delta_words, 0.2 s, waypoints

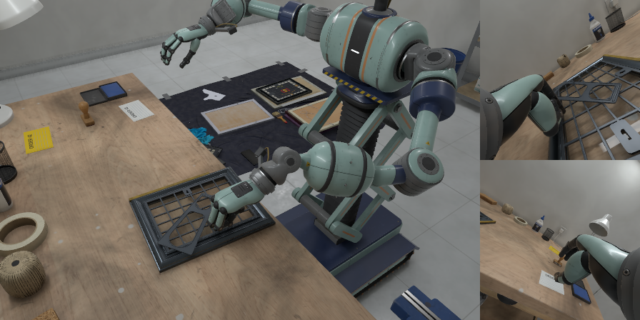R -193 514 1144, -36 90 -22, -77 -43 -47, 41, tips 13 37 124, 21 93 125, 3 93 125, -12 94 122. L -49 658 578, -31 94 -16, 81 35 47, 0, tips 21 -44 80, 17 -47 124, 6 -44 74, -10 -40 66. Camera 682, 0 62 78, 100 0 0

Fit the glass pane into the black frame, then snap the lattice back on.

R right 0 close 1t500501501i500500500r499500500 L up 17t501499501i499497501m500500501r500500500
